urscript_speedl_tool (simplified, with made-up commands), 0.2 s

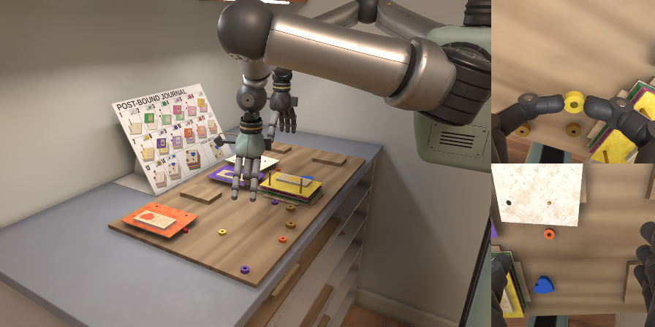R 121 381 1244, 0 100 0, 49 0 87, 122, tips 0 -71 145, 23 69 147, 0 69 147, -23 69 146. L 16 425 924, 0 100 -1, 18 1 98, 15, tips 0 18 129, 23 -93 137, 0 -15 130, -23 -90 138. Base. Camera 1373, 0 37 93, 100 -1 0

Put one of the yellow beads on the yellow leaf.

right: speedl(in_tool([0.000, 0.002, 0.000, 0.00, 0.00, 0.00]), a=5)
right: rq_move(10)
right: set_thumb([0.000, 0.000, 0.000])
right: set_index([0.000, 0.000, 0.000])
right: set_middle([0.000, 0.000, 0.000])
right: set_ring([0.000, 0.000, 0.000])
left: speedl(in_tool([-0.086, 0.201, -0.041, -0.01, -0.02, -0.30]), a=5)
left: rq_move(254)
left: set_thumb([0.000, 0.000, 0.000])
left: set_index([0.000, 0.000, 0.000])
left: set_middle([0.000, 0.000, 0.000])
left: set_ring([0.000, 0.000, 0.000])
set_base([0.000, 0.000, 0.00])
